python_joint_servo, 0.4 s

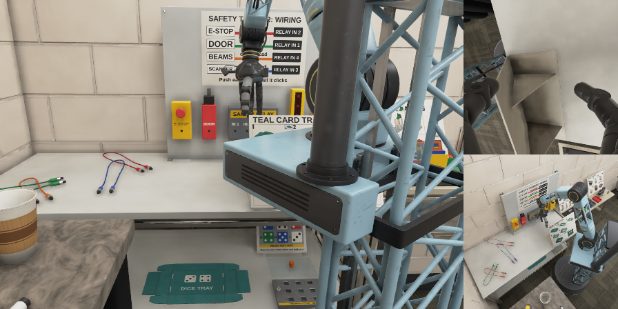R joints 9 25 -12 112 14 61 16, 555 -131 265, -24 22 -95, 66 -68 -32, 101, tips 0 -68 176, 30 124 157, 0 56 178, -30 124 157. Torso joints 582. Camera -358 591 474, 77 -56 -30, -58 -81 1
arm.servo_j([0.161, 0.441, -0.206, 1.963, 0.238, 1.068, 0.285])
arm.gripper.move(0.101)
arm.move_thumb(0.000, -0.068, 0.176)
arm.move_index(0.030, 0.124, 0.157)
arm.move_middle(0.000, 0.056, 0.178)
arm.move_ring(-0.030, 0.124, 0.157)
torso.move(0.582)

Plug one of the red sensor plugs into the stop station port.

arm.servo_j([0.020, 0.486, -0.194, 1.916, 0.273, 0.953, 0.530])
arm.gripper.move(0.071)
arm.move_thumb(0.000, -0.054, 0.176)
arm.move_index(0.030, 0.125, 0.157)
arm.move_middle(0.000, 0.037, 0.165)
arm.move_ring(-0.030, 0.125, 0.157)
